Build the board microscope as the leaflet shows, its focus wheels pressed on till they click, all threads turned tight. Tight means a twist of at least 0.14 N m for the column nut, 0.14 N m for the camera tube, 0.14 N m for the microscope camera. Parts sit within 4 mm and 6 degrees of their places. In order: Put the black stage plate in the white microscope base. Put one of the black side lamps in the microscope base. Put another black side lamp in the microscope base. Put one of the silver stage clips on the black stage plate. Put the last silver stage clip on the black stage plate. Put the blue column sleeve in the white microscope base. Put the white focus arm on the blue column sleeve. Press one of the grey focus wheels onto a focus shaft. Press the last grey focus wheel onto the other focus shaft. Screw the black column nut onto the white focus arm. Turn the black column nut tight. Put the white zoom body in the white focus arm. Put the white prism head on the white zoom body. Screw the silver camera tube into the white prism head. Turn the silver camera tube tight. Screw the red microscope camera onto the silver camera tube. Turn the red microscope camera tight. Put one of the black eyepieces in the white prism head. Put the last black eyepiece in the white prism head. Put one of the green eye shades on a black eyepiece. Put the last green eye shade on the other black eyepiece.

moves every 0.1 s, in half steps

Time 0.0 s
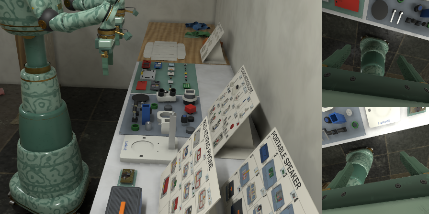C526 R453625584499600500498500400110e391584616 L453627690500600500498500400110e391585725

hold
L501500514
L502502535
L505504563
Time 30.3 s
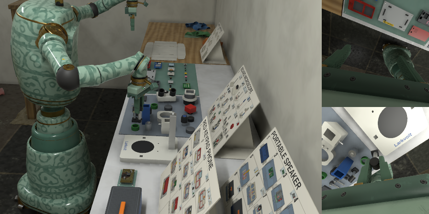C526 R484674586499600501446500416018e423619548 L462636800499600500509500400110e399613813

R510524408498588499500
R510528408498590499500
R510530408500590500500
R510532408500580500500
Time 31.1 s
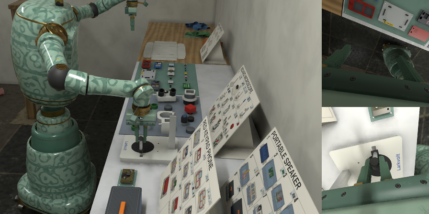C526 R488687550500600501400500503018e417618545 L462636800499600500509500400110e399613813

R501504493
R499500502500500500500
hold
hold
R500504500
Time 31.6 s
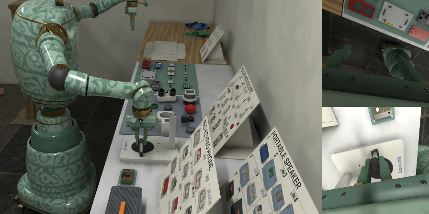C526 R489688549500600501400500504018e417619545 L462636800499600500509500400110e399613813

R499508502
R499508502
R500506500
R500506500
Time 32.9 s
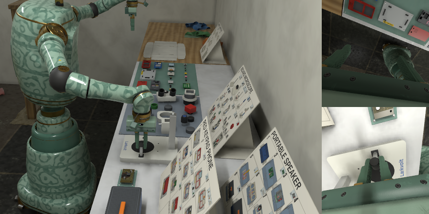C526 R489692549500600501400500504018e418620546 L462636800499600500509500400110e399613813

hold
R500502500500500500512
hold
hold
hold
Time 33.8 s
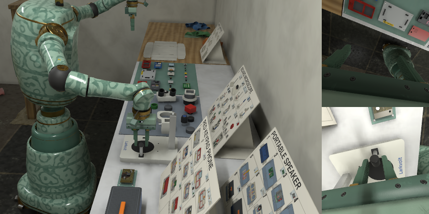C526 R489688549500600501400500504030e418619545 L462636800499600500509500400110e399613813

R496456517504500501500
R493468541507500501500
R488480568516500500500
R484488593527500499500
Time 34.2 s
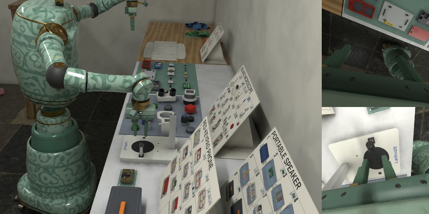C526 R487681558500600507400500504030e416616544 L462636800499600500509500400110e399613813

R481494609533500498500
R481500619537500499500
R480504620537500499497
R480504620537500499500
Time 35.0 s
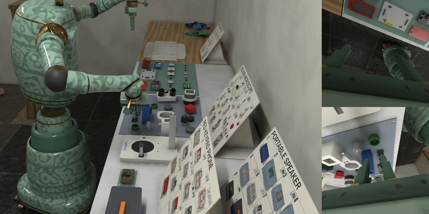C526 R479682607502583555400500504027e415620545 L462636800499600500509500400110e399613813

R485508591524500499500
R489510571514500499500
R493508543
R496504517
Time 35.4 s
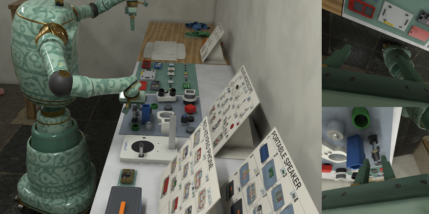C526 R477684622502577564400500504027e417625547 L462636800499600500509500400110e399613813

R499500504
hold
hold
R499506504
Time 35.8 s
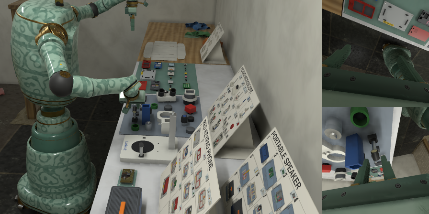C526 R477684623503577564400500504027e417625547 L462636800499600500509500400110e399613813

R500514510
R500522518
R501526521
R500522518
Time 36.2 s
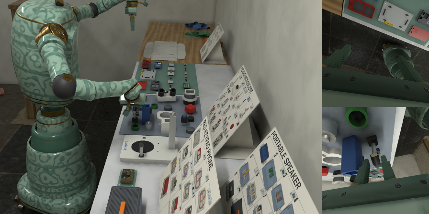C526 R477689627502577564400500504027e419629549 L462636800499600500509500400110e399613813

R500514513
R499508507
R499504504
hold
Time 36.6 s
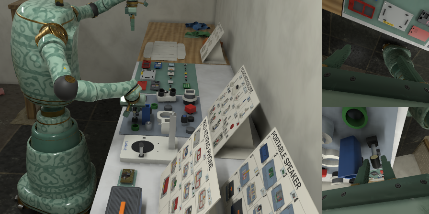C526 R477691629503576564400500504027e420630550 L462636800499600500509500400110e399613813

hold
R500500500500500500473
hold
hold
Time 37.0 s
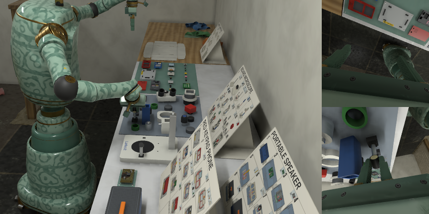C526 R477691629502576564400500504019e420631550 L462636800499600500509500400110e399613813

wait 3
R498490499
R498482499
R500478500
R501474498
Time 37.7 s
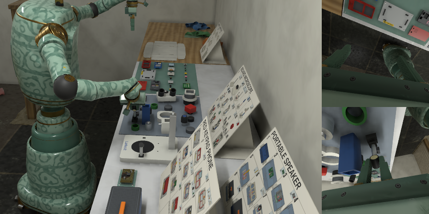C526 R477688629503577564400500504019e420629549 L462636800499600500509500400110e399613813

R503464487
R508458468
R518466437
R526482408
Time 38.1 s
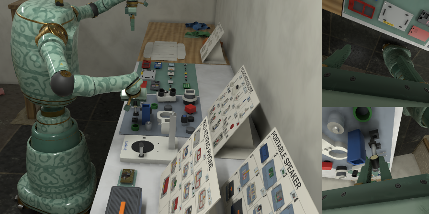C526 R479681621503577564400500504019e418624547 L462636800499600500509500400110e399613813

R533498387
R534510378499500502500
R532516384
R531518396497500500500
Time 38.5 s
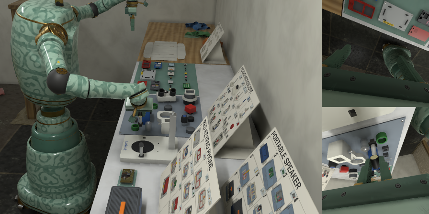C526 R486682596502576565400499504019e416622546 L462636800499600500509500400110e399613813

R523520418
R515518443
R508512471
hold
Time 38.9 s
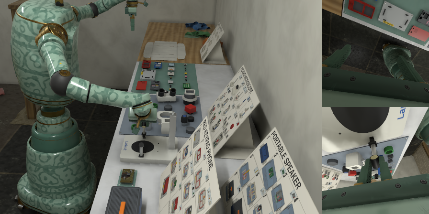C526 R490685583502577564400499504019e419625547 L462636800499600500509500400110e399613813

hold
hold
R498502499
R498506499497500500500
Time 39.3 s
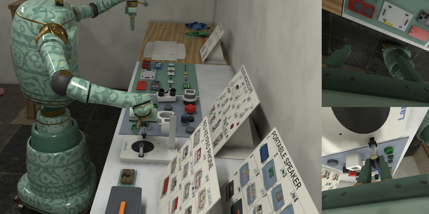C526 R490686583502577564400500504019e419625547 L462636800499600500509500400110e399613813

R499508502
R499506502
R500506500
R498506499
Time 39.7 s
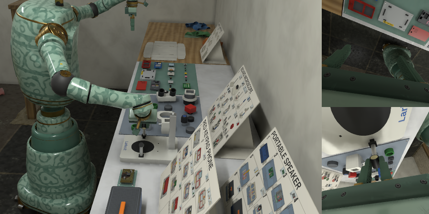C526 R490687583502578563400499504019e419625547 L462636800499600500509500400110e399613813

hold
R500506500500500500500
hold
hold
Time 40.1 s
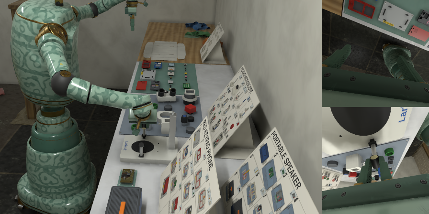C526 R490687583502577563400500504019e419625547 L462636800499600500509500400110e399613813

R500500500
R498496499
hold
hold
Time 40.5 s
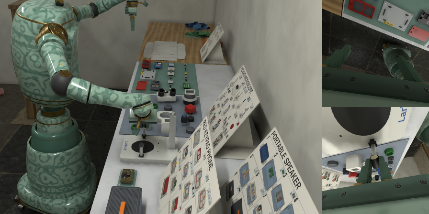C526 R490687583502578563400500504019e419625547 L462636800499600500509500400110e399613813

R499500502
R500504500
R500506500
R498506499
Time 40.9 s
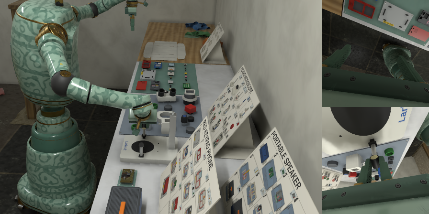C526 R490687583502577563400500504019e419625547 L462636800499600500509500400110e399613813

hold
hold
R500500500497500500500
R500496500
hold
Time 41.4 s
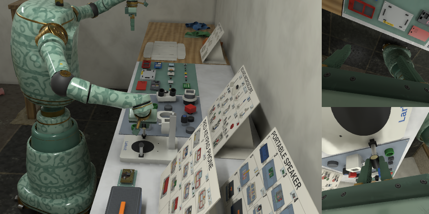C526 R490687583502578563400500504019e419625547 L462636800499600500509500400110e399613813

hold
R498500499
R500504500
R500506500
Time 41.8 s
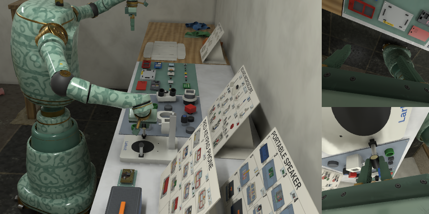C526 R490687583502578563400500504019e419625547 L462636800499600500509500400110e399613813

R498506499
hold
hold
R497500500
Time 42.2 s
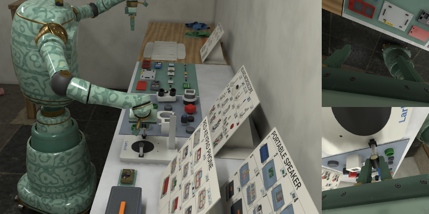C526 R490687583502578563400500504019e419625547 L462636800499600500509500400110e399613813

R497496500
hold
hold
R500500500
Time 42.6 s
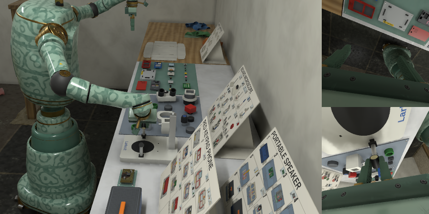C526 R490687583502578562400500504019e419625547 L462636800499600500509500400110e399613813

R500504500
R500506500
R498506499
hold
hold
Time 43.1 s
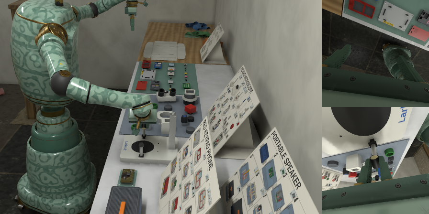C526 R490687583502578563400500504019e419625547 L462636800499600500509500400110e399613813

R499500502
R500496503
hold
hold
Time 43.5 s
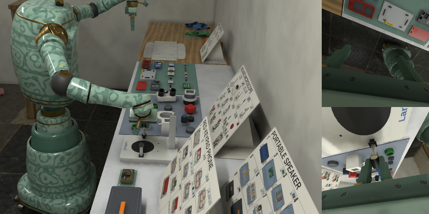C526 R490687583502578562400500504019e419625547 L462636800499600500509500400110e399613813

R500502500
R500504500
R498506499
R498506499
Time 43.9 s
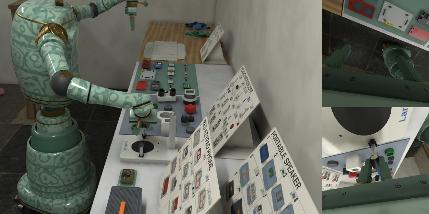C526 R490687583502578563400500504019e419625547 L462636800499600500509500400110e399613813

hold
hold
R497500500
R496496499497500500500
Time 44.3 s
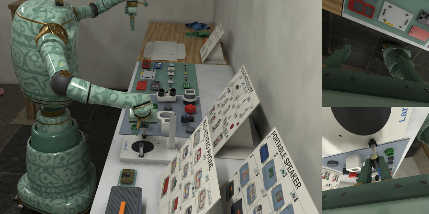C526 R490687583502578562400500504019e419625547 L462636800499600500509500400110e399613813

hold
hold
R500500500
R500504500
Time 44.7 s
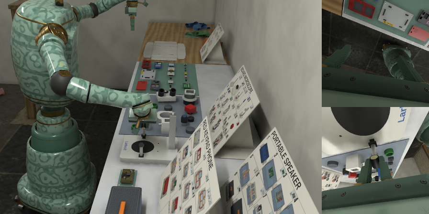C526 R490687583502578562400500504019e418625547 L462636800499600500509500400110e399613813

R498506499
R498508499
hold
hold
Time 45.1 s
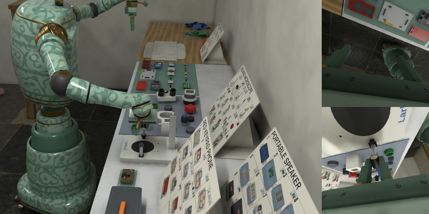C526 R490687583502578563400500504019e419625547 L462636800499600500509500400110e399613813

R498500499502500501500
R500496497504500501500
R500494500
R502494504
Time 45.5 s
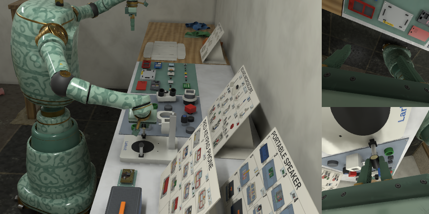C526 R490686583502577564400499504019e419625547 L462636800499600500509500400110e399613813

R500498503
R500502500
R500504500
R499504502
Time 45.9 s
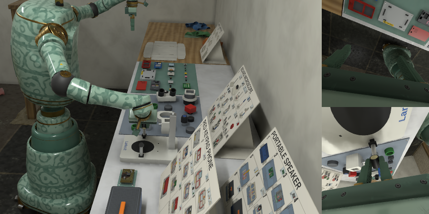C526 R490687583502577564400500504019e419625547 L462636800499600500509500400110e399613813

R499504502
R498504499
hold
R500502500
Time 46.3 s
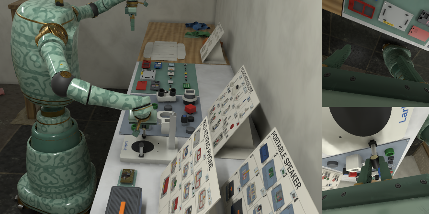C526 R490688583502577564400500504019e419626548 L462636800499600500509500400110e399613813

hold
hold
R498504499
R498510499
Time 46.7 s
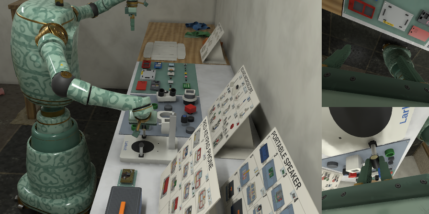C526 R490689583502577564400500504019e419626548 L462636800499600500509500400110e399613813

R500510500
R500506500
hold
hold
R498502499500500500512
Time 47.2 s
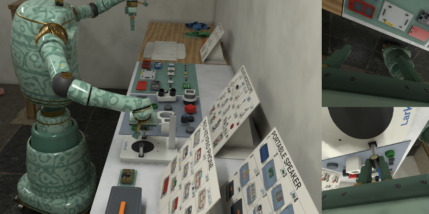C526 R490690583502577564400500504019e419627548 L462636800499600500509500400110e399613813

hold
hold
hold
R498492496
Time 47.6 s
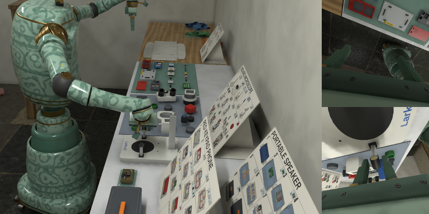C526 R490690583502577564400500504031e419627548 L462636800499600500509500400110e399613813

R499478486
R498466477
R495458481498498496500
R492454501495492491500
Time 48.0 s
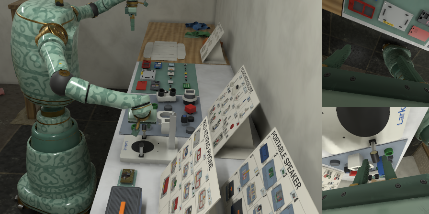C526 R490684579503577564400501503031e418623546 L462636800499600500509500400110e399613813

R486456533490484484500
R484466561485474475500
R481476583478466467500
R481484596473460463500
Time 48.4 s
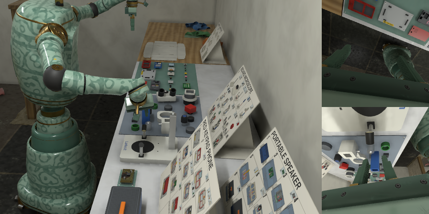C526 R486677591507583555403518484031e413618544 L462636800499600500509500400110e399613813

R483490600472456462500
R483494600471454463497
R483500600470454468500
R485502601467452471500e557536531
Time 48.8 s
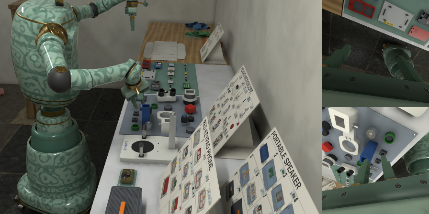C526 R483675610514590541419534452027e418622546 L462636800499600500509500400110e399613813

R486506600466452472500
R486508600465452474500
R489512599465452477500
R490518598462450480500
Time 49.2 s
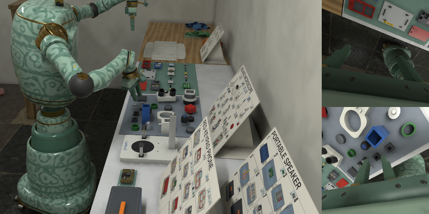C526 R480677634522595521454529416028e435632559 L462636800499600500509500400110e399613813

R491524596461450484500
R495534591465454487500
R500546582468460489500
R504552562475470493500
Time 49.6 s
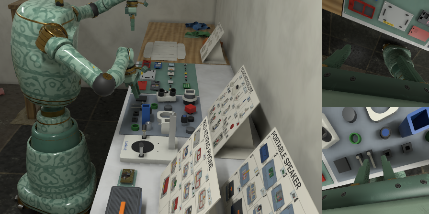C526 R479685654528596503488507401028e451639581 L462636800499600500509500400110e399613813

R509554536487484497500
R509544515496494499500
R505522504
R500504500
